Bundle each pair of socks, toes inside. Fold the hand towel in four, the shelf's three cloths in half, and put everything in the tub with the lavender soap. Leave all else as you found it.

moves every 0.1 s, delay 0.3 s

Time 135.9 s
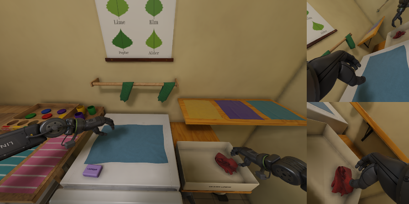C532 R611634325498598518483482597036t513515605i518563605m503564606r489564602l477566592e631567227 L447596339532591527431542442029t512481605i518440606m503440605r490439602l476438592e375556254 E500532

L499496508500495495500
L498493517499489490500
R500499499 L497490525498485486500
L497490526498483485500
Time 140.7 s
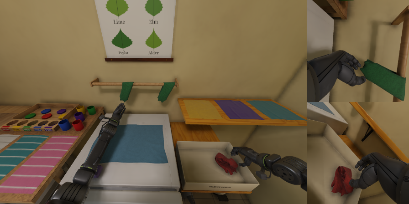C532 R611634324497598517482482597036t513515605i518563605m503564606r489564602l477566592e630567226 L447597400548444567544449426029t512481605i518440606m503440605r490439602l476438592e430617279 E500532

L501505512500499477500e517490514
L501504513500499477500e515488515
L500503509500499483500e511490512
Le506494507
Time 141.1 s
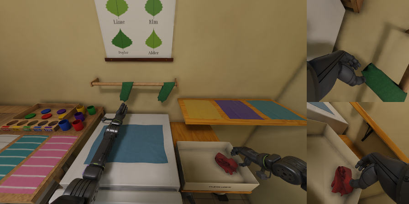C532 R611634324497598517482482597036t513515605i518563605m503564606r489564602l477566592e630567226 L447599404532433567528440426029t512481605i518440606m503440605r490439602l476438592e439616282 E500532

hold
L499499499
hold
hold
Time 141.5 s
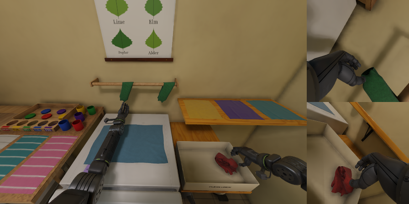C532 R611634324497598517483482597036t513515605i518563605m503564606r489564602l477566592e630567226 L447601407519428567518436426029t512481605i518440606m503440605r490439602l476438592e442613286 E500532

hold
hold
L498499499
L497499499
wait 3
L500494498
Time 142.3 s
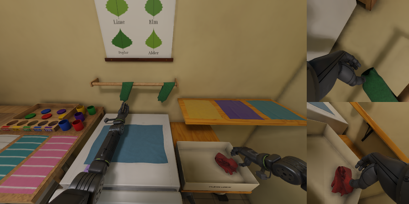C532 R611634324497598517482482597036t513515605i518563605m503564606r489564602l477566592e630567226 L447600407519428567518435426029t512481605i518440606m503440605r490439602l476438592e442613286 E500532

L500488497500501500500
L501485496
L500484494
L501485492
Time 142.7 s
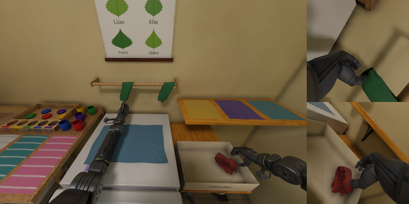C532 R611634324497598517482482597036t513515605i518563605m503564606r489564602l477566592e630567226 L447600407519428567518435426029t512481605i518440606m503440605r490439602l476438592e442613286 E500532

L500486490
L501486490
L500486491
L501485494
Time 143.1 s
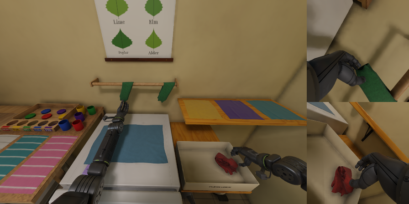C532 R611634324497598517482482597036t513515605i518563605m503564606r489564602l477566592e630567226 L448595405519428567517435426029t512481605i518440606m503440605r490439602l476438592e443614285 E500532

L501485496
L501488497
hold
hold
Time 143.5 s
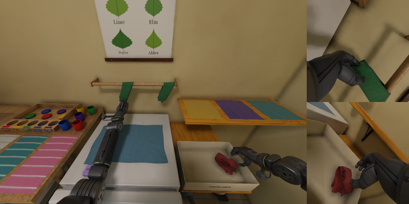C532 R611634324497598517482482597036t513515605i518563605m503564606r489564602l477566592e630567226 L448590403519428567517435426029t512481605i518440606m503440605r490439602l476438592e444616282 E500532

hold
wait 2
Lt500494500i500506500m500506500r500505500l500505500
hold
Lt500494500i500506500m500506500r500505500l501505500
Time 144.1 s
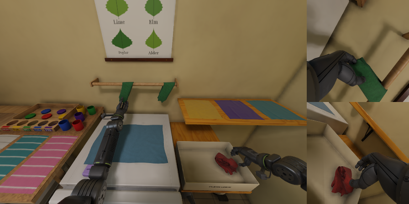C532 R611634324497598517482482597036t513515605i518563605m503564606r489564602l477566592e630567226 L448588403519428567517435426029t512481605i518440606m503440605r490439602l476438592e445617282 E500532

Lt500495500i500506500m500506500r500505500l501506500
Lt500495500i500506500m500506500r500505500l500506500
Lt500495500i500506500m500506500r500505500l500506500
Lt500495500i500507500m500506500r500505500l500506500
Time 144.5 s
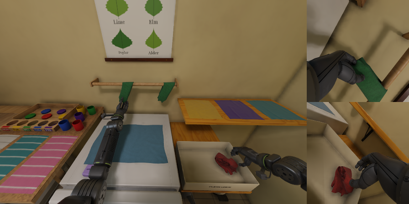C532 R611634324497598517482482597036t513515605i518563605m503564606r489564602l477566592e630567226 L448588403519428567517435426017t512475605i518446606m503446606r490445602l477443592e445617282 E500532

Lt500495500i500507500m500506500r500505500l500506500
Lt500495500i500507499m500506500r500506500l500506500
Lt500494499i500507498m500506499r500506500l500506500
Lt500493499m500506499r500506500l500506500
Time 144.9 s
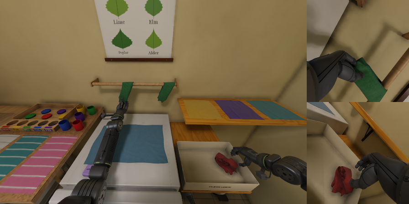C532 R611634324497598517482482597036t513515605i518563605m503564606r489564602l477566592e630567226 L448588403519428567517435426004t513470605i518454606m503453606r490451602l477451592e445616282 E500532

Lt500492499r500506500l500505500
Lt502482493i498510496m500505497r500505500
Lt505467483i497518491m501510494
Lt508457471i496525486m502514491
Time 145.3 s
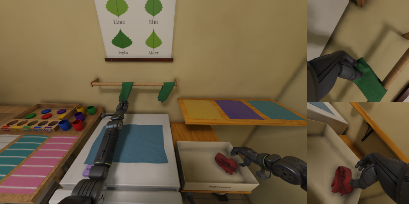C532 R611634324497598517482482597036t513515605i518563605m503564606r489564602l477566592e630567226 L448588403519428567517435426000t512468606i518458606m503458606r489459603l476459592e445616282 E500532

Li497525486
hold
hold
Lm502514492
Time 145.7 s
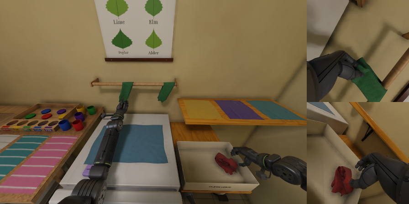C532 R611634324497598517482482597036t513515605i518563605m503564606r489564602l477566592e630567226 L448588403519428567517435426000t512466605i518458606m504458606r489462603l476460592e445616282 E500532

hold
L499499498500500501500
L500496493499500507500
L501492486499499514500
L502489482499499520500
L503488480499499522500e494510488
L503488481499499523500
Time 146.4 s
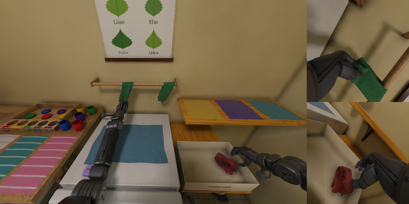C532 R611634324497598517482482597036t513515605i518563605m503564606r489564602l477566592e630567226 L449588402521429567519435426000t512465605i518458605m503458606r489462603l476460592e445617282 E500532

L503488481499499522500
L502487482499499523500t507460473
L502486483499499522500
L503486484499500523500
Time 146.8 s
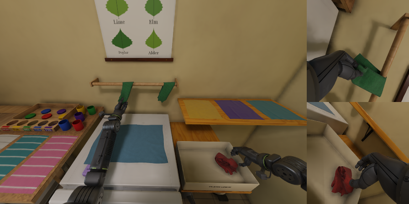C532 R611634324497598517482482597036t513515605i518563605m503564606r489564602l477566592e630567226 L450585396536437569535441427000t512465605i518458605m503458606r489462603l476460592e443620278 E500532

L503486485499500522500
L502486486499500523500
L502485487500500522500
L502485488500500523500e473492500
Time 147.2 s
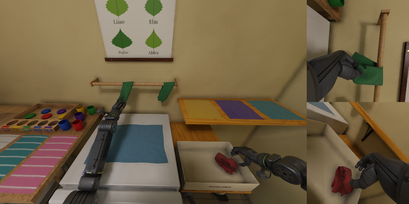C532 R611634324497598517482482597036t513515605i518563605m503564606r489564602l477566592e630567226 L452581391550450570550451429000t512465605i518458605m503458606r489462603l476460592e439621275 E500532

L503485489500500522500e473490502
L502485489500500523500
L502485489500500523500
L502484489500501523500
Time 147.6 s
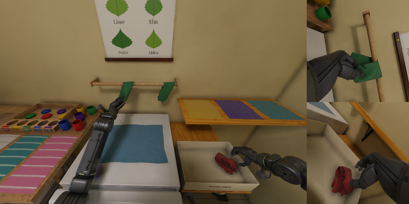C532 R611634324497598517482482597036t513515605i518563605m503564606r489564602l477566592e630567226 L453577387561465571561465429000t512465605i518458605m503458606r489462603l476460592e431620274 E500532

L503483489500501522500
L502484489500501522500
L502484489501500523500
L503484488500501523500
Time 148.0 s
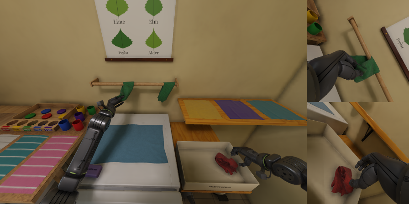C532 R611634324497598517482482597036t513515605i518563605m503564606r489564602l477566592e630567226 L455572384568483571569482430000t512465605i518458605m503458606r489462603l476460592e422616275 E500532

L503484488500501523500e474478505
L503484487500502522500
L502484487500502523500
L502484487499502523500
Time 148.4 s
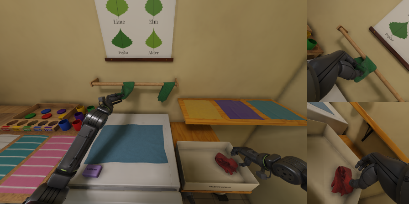C532 R611634324497598517482482597036t513515605i518563605m503564606r489564602l477566592e630567226 L456568380570501571571501430000t512465605i518458605m503458606r489462603l476460592e415611277 E500532

L502484487499501523500
L503484487499501522500
L503485487499502522500
L504485486500502523500
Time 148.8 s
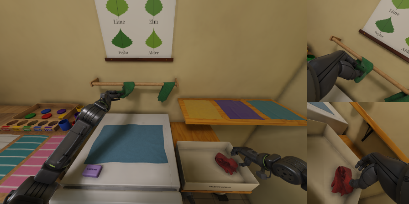C532 R611634324497598517482482597036t513515605i518563605m503564606r489564602l477566592e630567226 L457563376568522570566521428000t512465605i518458605m503458606r489462603l476460592e405601279 E500532

L503485486500502523500e486473506
L504486485500502523500
L504487486499502521500
L502491489499501515500
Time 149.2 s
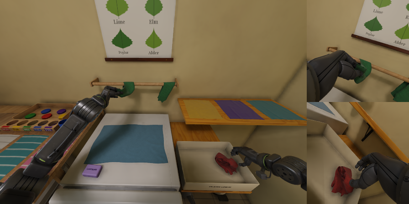C532 R611634324497598517482482597036t513515605i518563605m503564606r489564602l477566592e630567226 L458559372562538569559535427000t512465604i518458605m503458606r489462603l476460592e402595281 E500532

hold
hold
hold
hold
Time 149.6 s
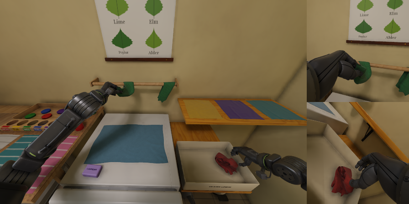C532 R611634325497598517482482597036t513515605i518563605m503564606r489564602l477566592e630567226 L460555368552552567548547426000t512465604i518458605m503458606r489462603l476460592e398587283 E500532

L501496494500503507500
L503493489501505513500
L504490485501508518500
L503489483501510519500
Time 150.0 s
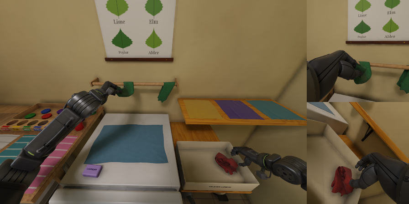C532 R611634324497598517482482597036t513515605i518563605m503564606r489564602l477566592e630567226 L460555367551554567547548426000t512465604i518458605m503458606r489462603l476460592e398587283 E500532

L503489483501512519500
L503489482501513519500
L503490482501513519500
L503490481501513519500
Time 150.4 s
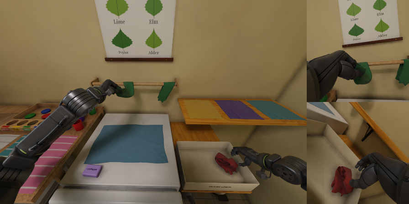C532 R611634324497598517482482597036t513515605i518563605m503564606r489564602l477566592e630567226 L461553364546562564532556423000t512464604i518458605m503458606r489462603l476460592e395582282 E500532

L503491480501513519500
L504492480501513519500
L505493479501513519500e493480496
L505494479501512519500
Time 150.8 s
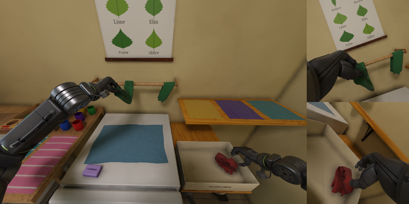C532 R611634325497598517482482597036t513515605i518563605m503564606r489564602l477566592e630567226 L462550358540570559508561421000t512464604i518458605m503458606r489462603l476460592e392575281 E500532

L506495479501513518500
L506497479500514517500
L509498478499517513500
L511499477498519509500
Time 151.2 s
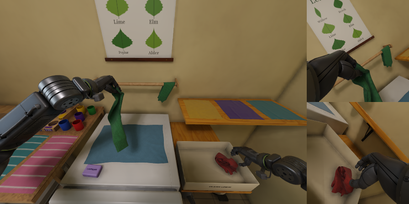C532 R611634325497598517482482597036t513515605i518563605m503564606r489564602l477566592e630567226 L463548351531578554483561423000t512464604i518458605m503458606r489462603l476460592e389569279 E500532

L515500476498521505500
L518502475497522503500
L523504474496522503500
L527505474496522503500
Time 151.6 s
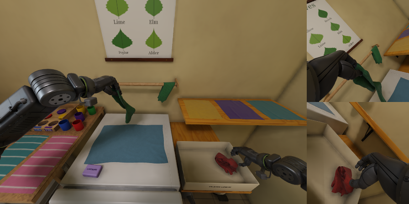C532 R611634325497598517482482597036t513515605i518563605m503564606r489564602l477566592e630567226 L466548344527583549459556428000t512464604i518458605m503458606r489462603l476460592e388566278 E500532

L531506474496523504500
L534506474497523503500
L536507475497523504500
L538507476497522503500
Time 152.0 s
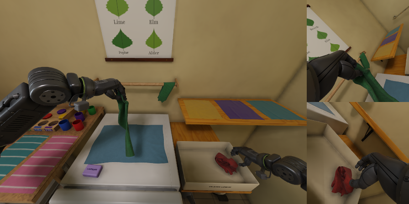C532 R611634325497598517482482597036t513515605i518563605m503564606r489564602l477566592e630567227 L474549336534586538440551439000t512464604i518458605m503458606r489462603l476460592e388566279 E500532

L539507477496522503500
L540508478496522503500
L542508480497522502500
L544509481499521501500e531505524
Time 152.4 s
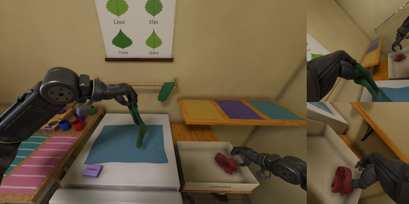C532 R611634325497598517482482597036t513515605i518563605m503564606r489564602l477566592e630567227 L486552327539589525424546455000t512464604i518458605m503458607r489462603l476460592e394567285 E500532

L548510482500520500500
L552511483500520500500
L556512484500520500500
L555512485500519500500
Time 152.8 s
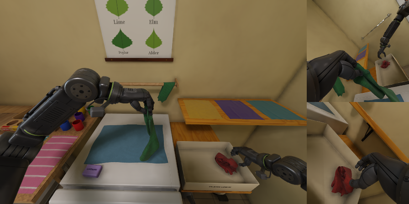C532 R611634325497598517482482597036t513515605i518563605m503564606r489564602l477566592e630567226 L500555320541591512413542474000t512464604i518458605m503458607r489462603l476460592e404568294 E500532

L540509489501513499500
hold
hold
hold
